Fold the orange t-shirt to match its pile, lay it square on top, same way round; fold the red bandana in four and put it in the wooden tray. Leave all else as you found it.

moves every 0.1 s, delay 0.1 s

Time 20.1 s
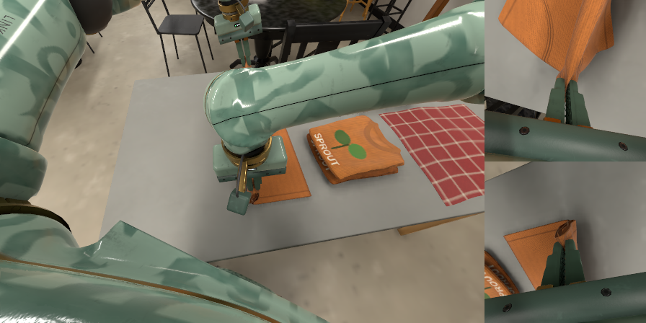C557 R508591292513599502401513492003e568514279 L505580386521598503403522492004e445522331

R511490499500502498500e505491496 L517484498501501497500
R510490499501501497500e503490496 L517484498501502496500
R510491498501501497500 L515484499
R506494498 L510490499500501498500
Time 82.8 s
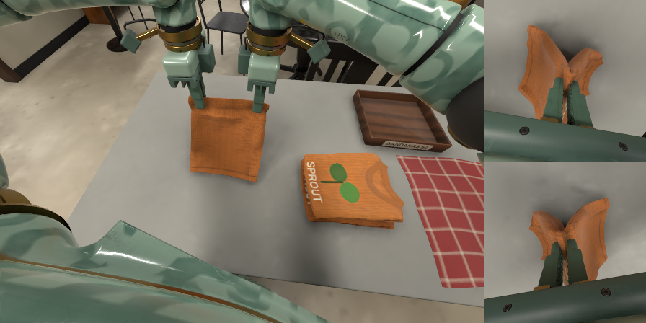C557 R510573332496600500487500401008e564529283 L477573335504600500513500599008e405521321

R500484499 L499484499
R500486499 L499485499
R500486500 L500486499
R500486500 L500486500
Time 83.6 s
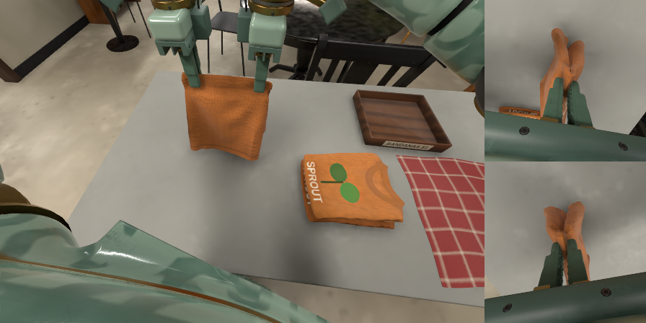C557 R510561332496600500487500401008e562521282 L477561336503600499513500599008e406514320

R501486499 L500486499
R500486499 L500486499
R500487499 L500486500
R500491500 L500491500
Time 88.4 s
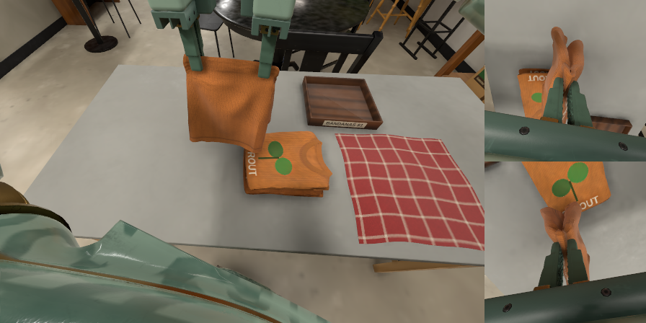C557 R512552330497600500479500402008e565514280 L481552336503600499521500598008e411510320

R515498488500514500500 L523498502500514500500
R515498488500515500500 L523499502500515499500
R516498488499515500500 L523499502501515499500
R516498488499514500500 L523498502501514500500
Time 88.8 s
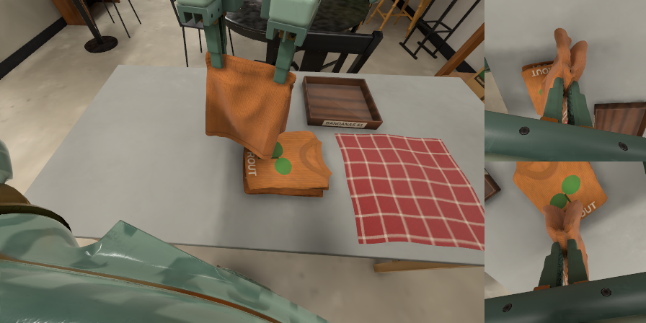C557 R519552325497600502459500409008e574511277 L491552337503600498541501591008e420510324

R516498488500514500500 L523498502500514500500
R516498487500514500500 L524498502500514499500
R516498488500514500500 L523499502500514499500
R515498488500514500500 L523499502501514500500
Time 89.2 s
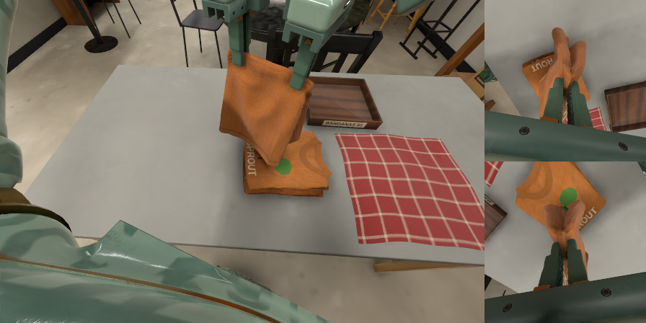C557 R526551320497600502441500419008e582508273 L501551338503600497559501581008e430510327

R515498488499515500500 L523499502501514500500
R515498488499514500500 L523498501500514500500
R515499490500512500500 L523499500500513499500
R514499492500511500500 L524500499500512499500
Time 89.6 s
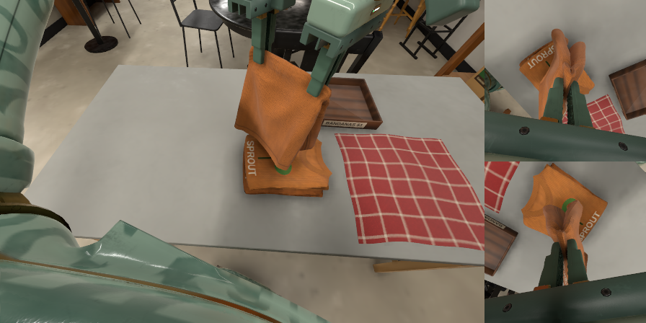C557 R532551315497600503426500433007e589505268 L510551339502600497574501567008e441511328

R514499493500511500500 L524500499501511500500
R514500494499511499500 L524500498501510500500
R514500494499510499500 L525500498501510500500
R513500494500510500500 L524500498500510499500
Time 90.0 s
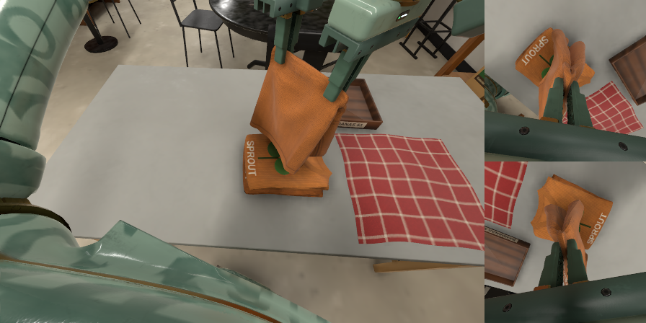C557 R538551312498600503416500446007e594503264 L521551339501600497584500554008e451513328

R513500493500511500500 L524500498500510499500
R513499494500511500500 L524500497500511500500
R513499494500510500500 L524500497501511500500
R514500493500510500500 L524500498501510500500
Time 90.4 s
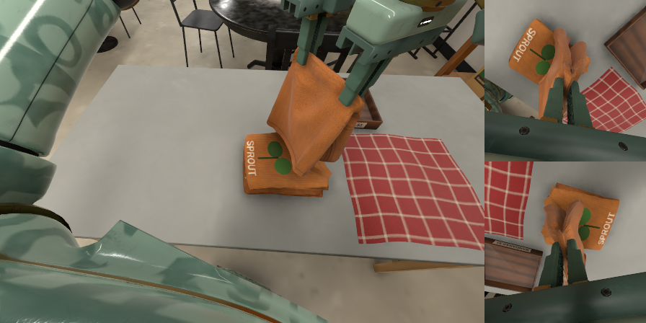C557 R544551310499600503409500460007e598501260 L531551338501600496591500541008e462514327

R514500493500510500500 L524500498500510499500
R513500494500511500500 L525500498500511499500
R513500494500511500500 L524500498501511500500
R513500494500510500500 L524499498501510500500
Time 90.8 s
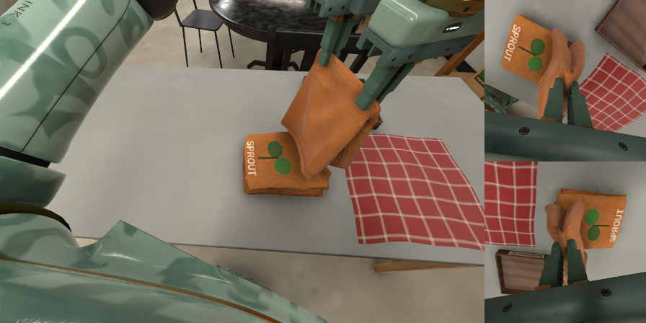C557 R550551307499600503404500474007e603500255 L541551338501600496597500526008e474516323

R514499493500510500500 L524500498500510500500
R513500494500510500500 L524500498500510499500
R511501495500507500500 L519501498501507499500
R509502497500504500500 L513502498501504500500
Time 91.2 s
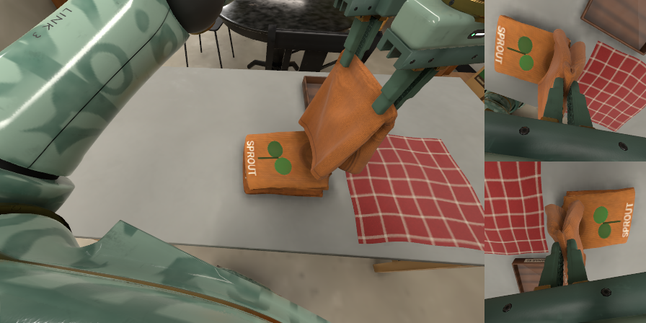C557 R555551305499600504401500488007e606499251 L552551337500600496599500512008e487517316

R508502498500503499500 L511503499501502500500
R508503498 L511503499500502499500
R509503498500502500500 L511503498500503499500
R509503498500503500500 L511503498501503500500
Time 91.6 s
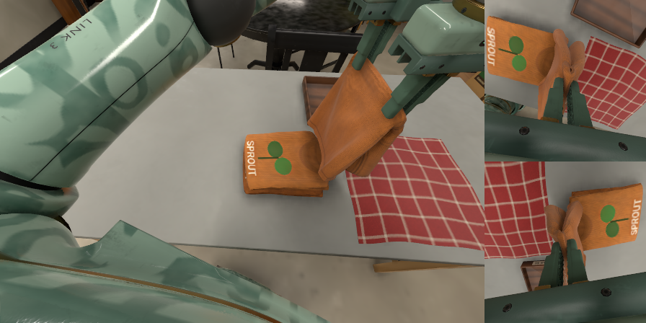C557 R559552304500600504400500493007e608500249 L557552337500600496600500508008e494518311

R508502498 L511502498501502500500
R508502498500502500500 L510502498501502500500
R508503498500502500500 L507503498500502500500
R508503498500503500500 L505502498501501500500
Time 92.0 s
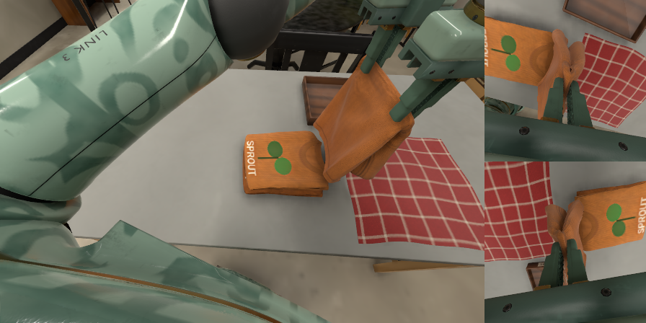C557 R563554303500600504400500496007e610501247 L562554336500600496600500504008e501518304

L503499499e509497488
Re501504499 Le506497492
hold
hold
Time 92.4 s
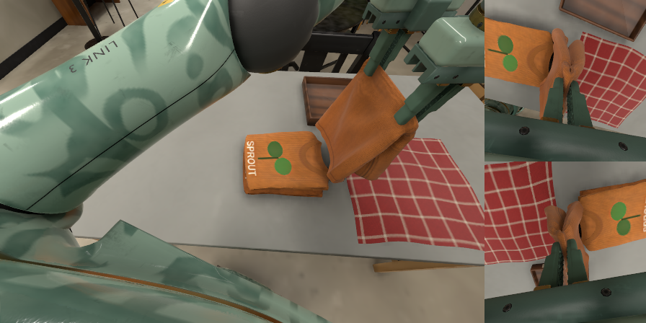C557 R565555303500600504400500499007e612502246 L563555336500600497600500503008e505517299

R500499500
L499499500
hold
hold
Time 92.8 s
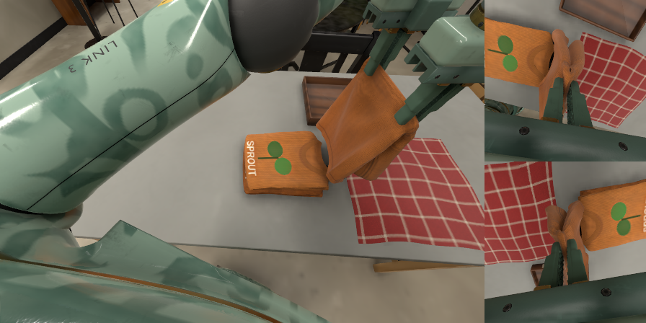C557 R565555303500600504400500499007e612503246 L563555336500600497600500503008e505517299

hold
hold
hold
hold
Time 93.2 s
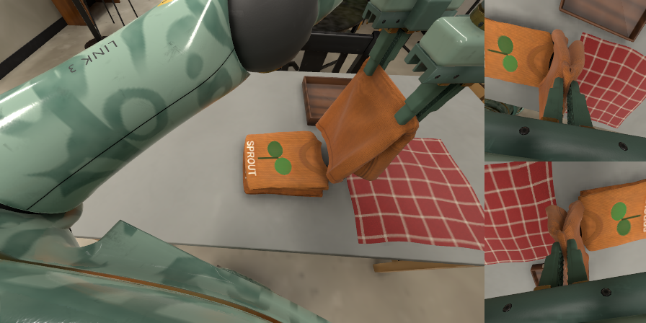C557 R565555303500600504400500499007e612503246 L563555336500600497600500503008e505517299

hold
hold
hold
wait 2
R498502499 L498502499
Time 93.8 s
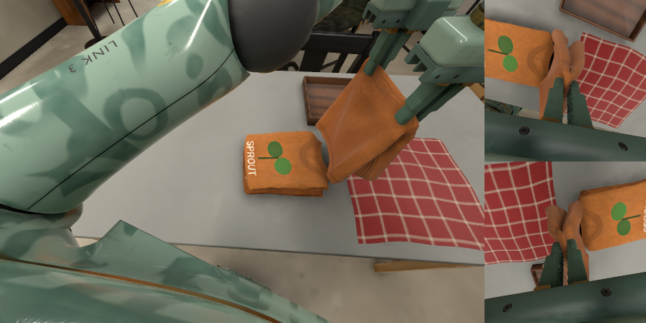C557 R565555303500600504400500499007e612503246 L563555336500600497600500503008e505517299

R496504498 L496504498
R494506498 L495506499
R495506498 L495506498
R496506498 L495505497e487502514
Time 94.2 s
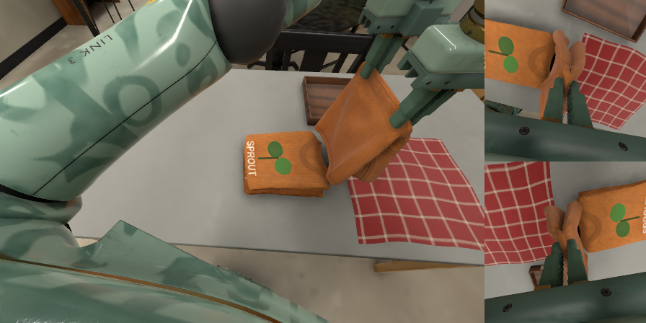C557 R563557302500600504400500499007e612503246 L562557336500600498600500503008e500519305

R495505498 L495505498499501499500e487501513
R492504498 L492504499
R489504499500500499500 L490504499500500498500
R488503499500500498500 L488503499500500498500
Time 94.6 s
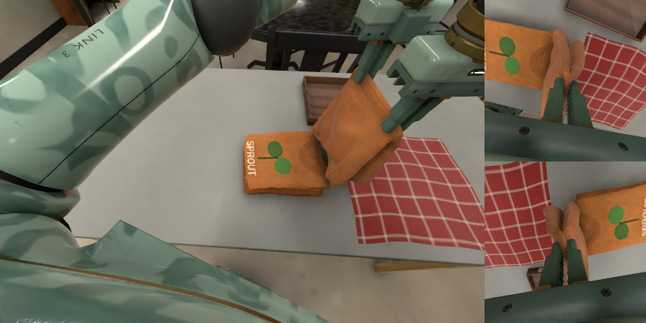C557 R561559302500600504400500499007e611504248 L559559335501600497600499502008e494520311

R487503499500500498500 L488502499500500498500
R488503499500500498500 L488502499500500498500
R488503499500500498500 L488503499
R488503499500500498500 L488503500499500498500
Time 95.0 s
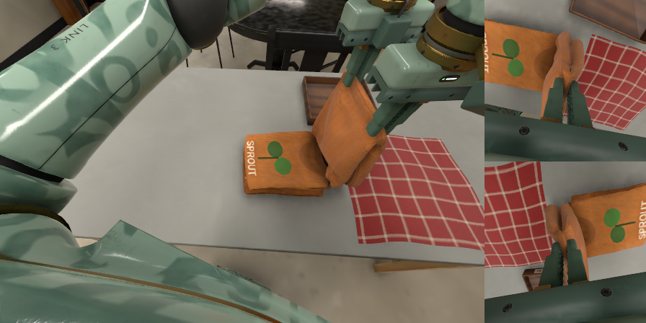C557 R556561302503600504400504499007e608503251 L554560335504600497600496503008e485522319

R488503499500500498500 L488503500
R488503499 L488502499500501498500
R488503499500500498500 L488503499500501498500
R487505499500500498500 L487505499500500498500
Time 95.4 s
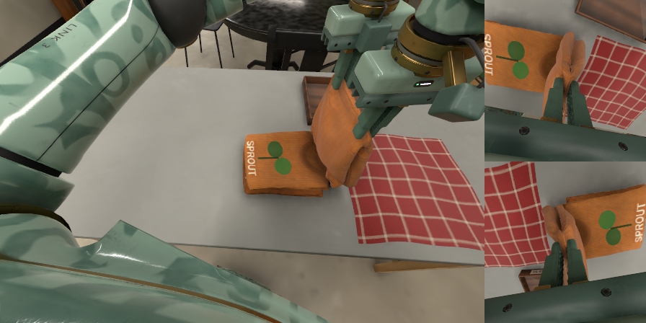C557 R551562302506600503400506498007e604501254 L549562335507600497600493502008e478523323

R486507499500500498500 L486507500500500498500
R485508499500500498500 L486508500500500498500
R485508499500500498500 L486508500500500498500
R485509499500500498500 L485509499500500497500
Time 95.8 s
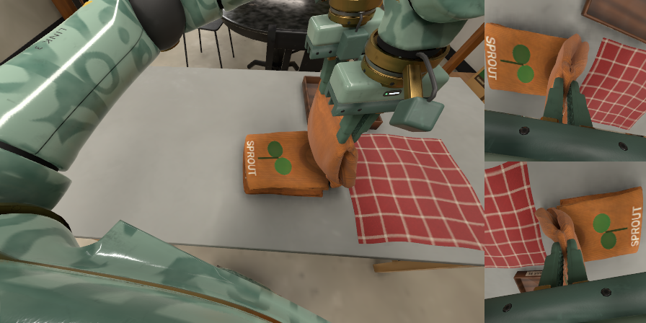C557 R545565302509600503400509498007e600501258 L544565335510599497599490502008e470526327

R486509499500500498500 L485508499
R486509499500500497500 L486508499500500498500
R486508499 L486508500500500498500
R486509499501500498500 L486510500500500497500
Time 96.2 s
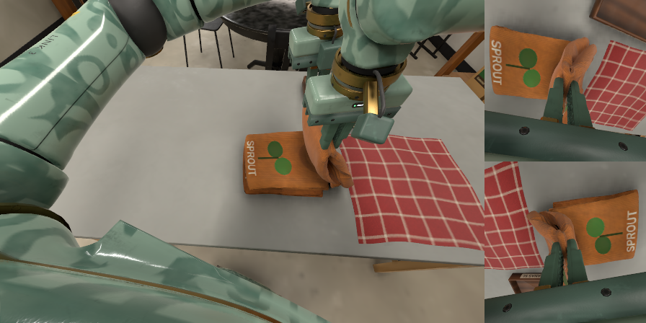C557 R539570302513599503401513498007e594500263 L538569335514599497599487503008e462530330

R486511499501500498500 L487511500
R487512499500500497500 L488511500500501498500
R487511499 L488511500500501497500
R487511499500500498500 L487511500500500497500
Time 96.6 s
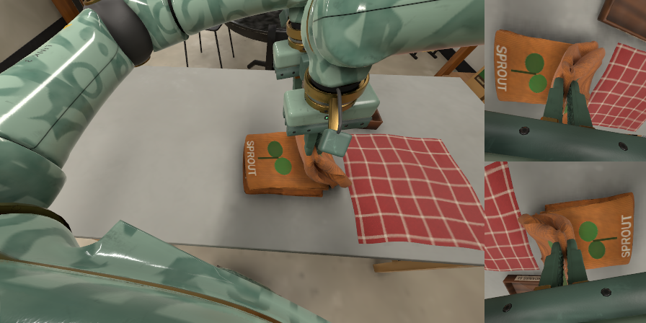C557 R534574302517599504401517498007e588501267 L532574335517599497599483502008e454535332

R487511499500500498500 L487511499500500498500
R488511499500500497500 L487511499500500498500
R489510499 L488510500500500498500
R492507499 L492507500
